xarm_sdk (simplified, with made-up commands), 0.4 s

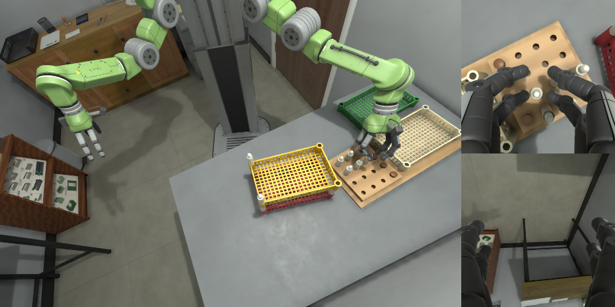R 468 -454 232, 25 -16 -96, 85 51 13, 126, tips 18 -74 147, 18 74 147, -18 74 147, -18 -74 147. L 528 542 113, 50 0 -87, 0 -100 0, 22, tips 18 19 146, 18 -19 146, -18 -19 146, -18 19 146. Base. Camera 882 189 807, -49 -17 -86, -2 98 -18
right.set_servo_cartesian([468.4, -453.9, 232.5, 172.1, 15.2, 119.2])
right.set_gripper_position(850)
right.move_thumb(18.4, -73.8, 146.7)
right.move_index(18.4, 73.7, 146.7)
right.move_middle(-18.4, 73.7, 146.7)
right.move_ring(-18.4, -73.7, 146.7)
left.set_servo_cartesian([528.2, 541.8, 113.2, 179.9, -29.9, 0.0])
left.set_gripper_position(146)
left.move_thumb(18.2, 18.6, 146.2)
left.move_index(18.4, -19.1, 146.4)
left.move_middle(-18.4, -19.1, 146.4)
left.move_ring(-18.4, 19.1, 146.4)
base.move(0.0, 0.0, 0.0)

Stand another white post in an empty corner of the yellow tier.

right.set_servo_cartesian([468.5, -453.5, 232.5, 172.1, 15.2, 119.2])
right.move_index(18.4, 73.6, 146.7)
right.move_middle(-18.4, 73.6, 146.7)
left.set_servo_cartesian([527.7, 542.5, 93.5, 180.0, -30.0, 0.0])
left.set_gripper_position(65)
left.move_thumb(18.2, 12.1, 146.1)
left.move_index(18.4, -12.8, 146.4)
left.move_middle(-18.4, -13.1, 146.4)
left.move_ring(-18.4, 13.3, 146.4)
